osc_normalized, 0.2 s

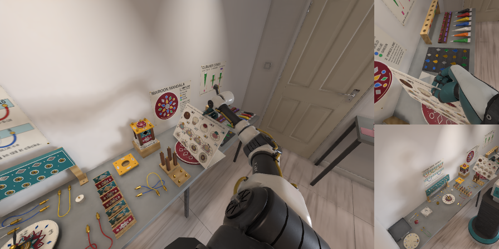R 494 -674 277, 68 36 -64, -1 -87 -50, 0, tips 17 43 123, 23 57 122, 5 55 119, -12 77 122, -27 79 109. Base. Head -45 35. Camera 55 -67 717, 58 -58 -58, -71 -71 0

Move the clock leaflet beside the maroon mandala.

[0.000, -0.003, -0.002, 0.000, 0.000, 0.000, 0.91, 0.004, -0.030, -0.002, 0.006, 0.030, -0.005, 0.000, 0.029, -0.006, 0.000, 0.032, 0.000, 0.000, 0.026, 0.000, 0.000, 0.000, -0.001, 0.000, 0.000]
